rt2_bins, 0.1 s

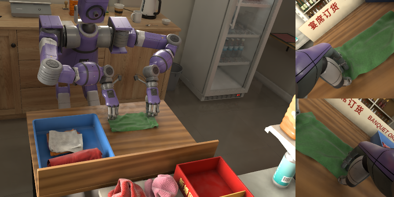R 436 62 16, 4 0 -100, 100 4 4, 21, tips 15 28 125, 21 64 125, 4 64 125, -12 65 122. L 448 263 16, 3 -2 -100, -100 8 -4, 20, tips 15 -29 125, 21 -64 125, 4 -64 125, -13 -65 122. Base. Camera 1634 -404 927, -75 41 -52, 39 91 16

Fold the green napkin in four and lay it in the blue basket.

0 128 128 128 128 128 128 226 128 128 128 128 128 128 128 128 128 128 128 128 128 128 128 128 128 128 226 128 128 128 128 128 128 128 128 128 128 128 128 128 128 128
